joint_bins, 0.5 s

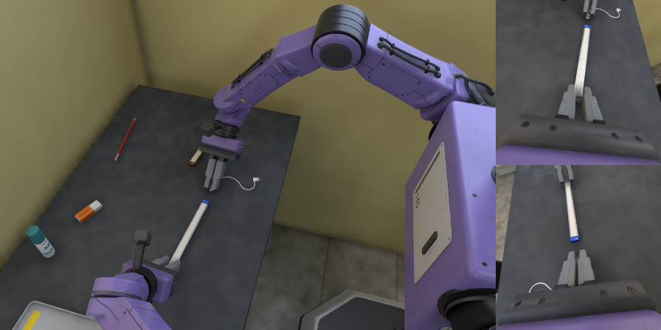R joints 121 -6 -11 85 92 -73 63, 565 -132 20, 6 70 -71, 100 -8 0, 8. L joints 99 34 53 74 143 60 -107, 581 105 20, -5 -69 -72, -100 8 0, 16. Torso joints 659. Camera 337 429 789, 15 -64 -76, -96 -26 2

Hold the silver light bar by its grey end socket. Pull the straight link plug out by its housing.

127 126 125 127 132 124 128 0 128 128 128 128 128 128 128 0 128
